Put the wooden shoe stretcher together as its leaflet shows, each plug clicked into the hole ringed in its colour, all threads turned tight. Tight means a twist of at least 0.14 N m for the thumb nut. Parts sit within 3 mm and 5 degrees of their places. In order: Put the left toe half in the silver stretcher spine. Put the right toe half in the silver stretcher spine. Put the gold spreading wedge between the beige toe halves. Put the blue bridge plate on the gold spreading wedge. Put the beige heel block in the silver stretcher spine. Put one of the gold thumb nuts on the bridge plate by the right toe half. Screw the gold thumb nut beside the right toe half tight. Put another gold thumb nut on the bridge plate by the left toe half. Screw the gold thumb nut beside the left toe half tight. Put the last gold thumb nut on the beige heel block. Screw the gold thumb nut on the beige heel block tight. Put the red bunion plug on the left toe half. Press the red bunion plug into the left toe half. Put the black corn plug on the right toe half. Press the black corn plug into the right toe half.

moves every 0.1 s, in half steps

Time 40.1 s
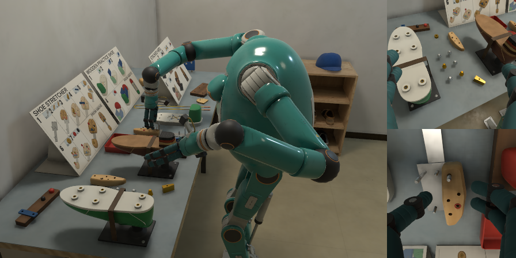C528 R452690619497600506476505403047t500467645i512532647m488532646e494626679 L478638480429550550559502581122t500571646i512431647m488431647e586642460

R493450515492556481500 L455508537477476486500t500489500i500511500m500511500
R493446531490568479500e504478518 L440518546474470482500t500491500i500511500m500511500
R492448545486572479500 L429526557479472486500t500493500i500511500m500511500
R491454553482572480500 L422534564483476490500t500494500i500511500m500511500
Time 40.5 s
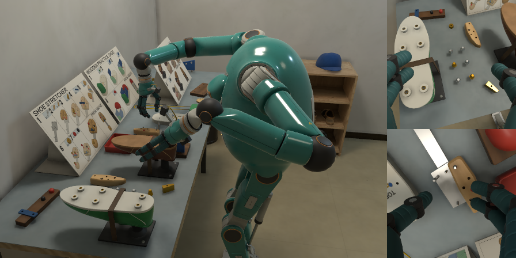C528 R451679626513599494433504426047t500467645i512532647m488532646e495622682 L465643490429565527543511590096t500559646i512445647m488445647e578627452

R492460557478572482500 L420538562491482495500t500494500i500511500m500511500
R492462559479570486500 L420540560500488498500t500494500i500511500m500511500
R494464559477570490500 L420542560506494497500t500493500i500511500m500511500
R496468557477566492500 L423544556510498495500t500492500i500511500m500511500
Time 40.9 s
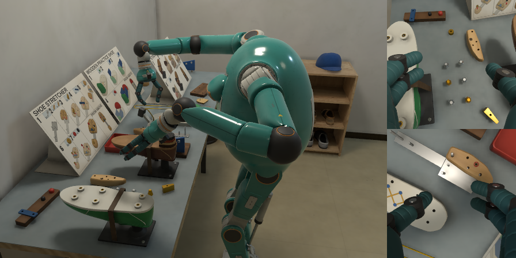C528 R449671638512595470405503470047t500467645i512532647m488532646e503622695 L448652503429567522537509593076t500551646i512458647m488458647e553617447

R497474549480556496500 L432538547510498495500t500491500i500505500m500505500
R496480539484546498500e543496548 L444532540510498495500t500491500i500504500m500504500e417448510
R497482534486542499500 L449530535510500495500t500491500e419438516
R499484530488536501500 L457526528507500493500t500502500e431458515
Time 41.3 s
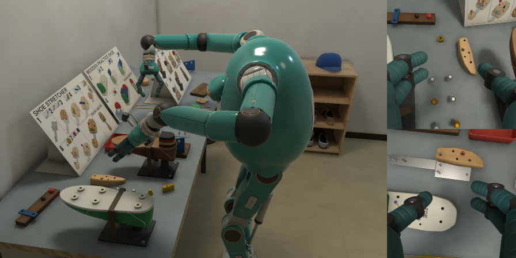C528 R448667645502590457400502501047t500467645i512532647m488532646e513622706 L438659511432568526537501593062t500542646i512463647m488463647e534605449

R499486526490530501500e520500520 L462520522505498493500t500492499i500510499m500510499e449506511
R498490522490526501500e531502525 L466520519505498493500t500499500i500501500m500501500e459548508
R498488520490526503500e535500525 L466522521505498493500t500486498i500508499m500508499e461560508
R500488524490528503500e539500526 L464526526505498487500t500499500i500496500m500496500e453570517
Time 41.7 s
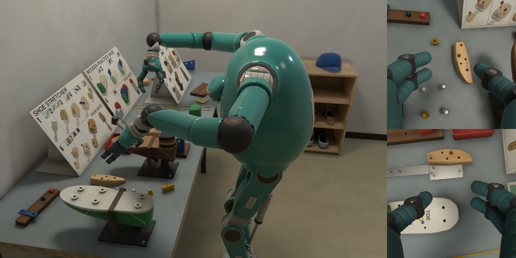C528 R447664651489586451403502524047t500467645i512532647m488532646e520622712 L429664517436571528535495593048t500534645i512469646m488469646e524612451

R499482534487540507500e554496535 L449532537504496478500e427598535
R498482544483552508500e569494543 L439546548501496466500e397600558
R497480549483556510500 L439548550496496458500
R497478547483558512500 L444542544492494457500
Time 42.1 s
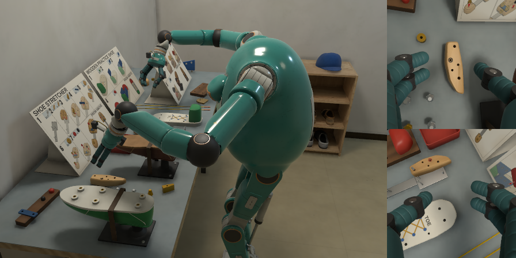C528 R447660659468580449416501554047t500467645i512532647m488532646e533621720 L418673525452584526531488594055t500537646i512465647m488465647e504630462

R497478547485556516500 L455538537490494457500
R499482546487556515500 L465542528487494455500
R496484545489554515500 L476544519485496455500
R496486543490552517500 L485544512484496459500
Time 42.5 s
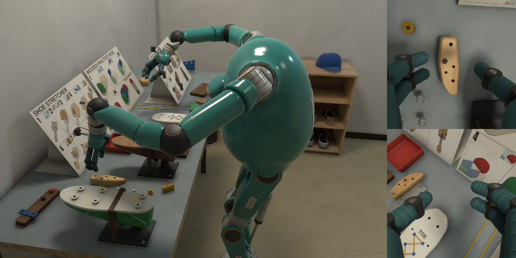C528 R445655671438569463449499586047t500467645i512532647m488532646e548616725 L411683532485598515523489597056t500537646i512464646m488464646e484633481

R497492534491544515500 L491538507486496465500
R499496526495532511500 L496530504489498473500
R497498514499518506500 L498516500493498487500
L500506498
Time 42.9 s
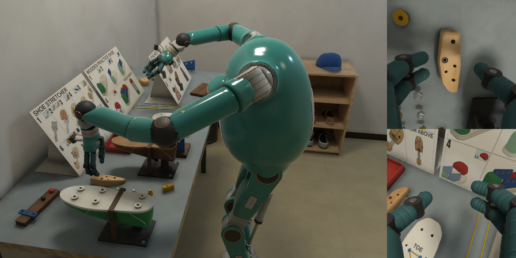C528 R444654676427563475467499594047t500467645i512532647m488532646e553615727 L410688532501600508520492598056t500537646i512464646m488464646e476632493

L500500498500500500500
hold
hold
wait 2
L500502498
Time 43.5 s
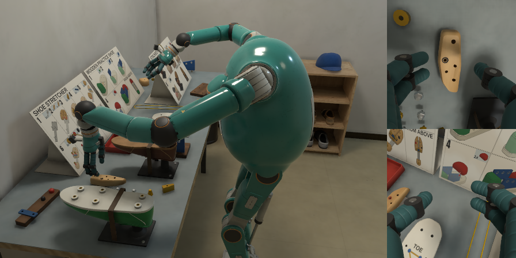C528 R444654676427563475467499594047t500467645i512532647m488532646e553615727 L410688532501600508520492598056t500537646i512464646m488464646e476632493

L502506498
L502508500
L500504500
hold
hold
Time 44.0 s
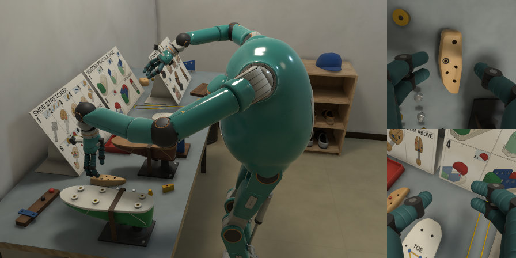C528 R444654676427563475467499594047t500467645i512532647m488532646e553615727 L410689532501600508520492598056t500537646i512464646m488464646e477633493

L500502500
L498516502
L494532503
L494544503
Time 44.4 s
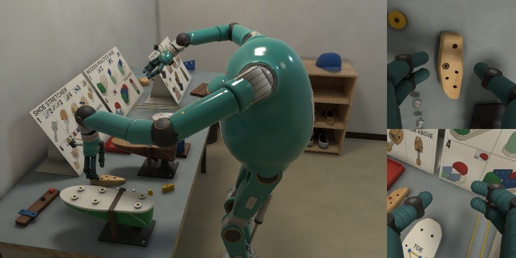C528 R444654676427563475467499594047t500467645i512532647m488532646e553615727 L409694532501600508520492598056t500537646i512464646m488464646e476634494

L496546502
L498540500
L500528500
L500516500
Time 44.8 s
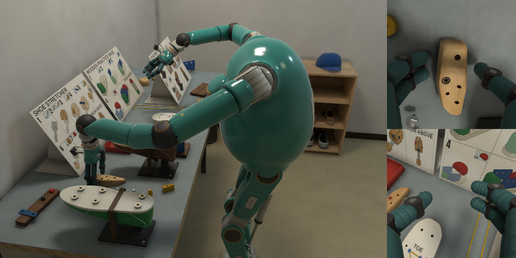C528 R444654676427563475467499594047t500467645i512532647m488532646e553615727 L409701532501600508520492598056t500537646i512464646m488464646e477637497

hold
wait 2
Lt500491500i500508500m500508500
Lt500488500i500512500m500512500
Lt500488500i500512500m500512500
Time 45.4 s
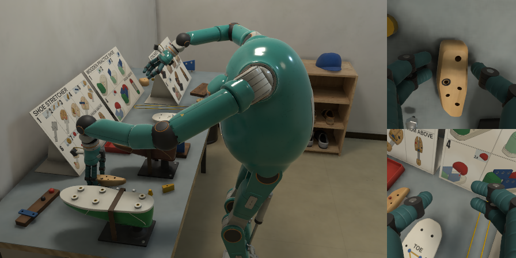C528 R444654676427563475467499594047t500467645i512532647m488532646e553615727 L409702532501600508520492598044t500531646i512470647m488470647e477638497

Lt500492500
Lt500494498i500503499m500504499
Lt500485494i500508497m500511496
Lt500477490i500515494m500517494
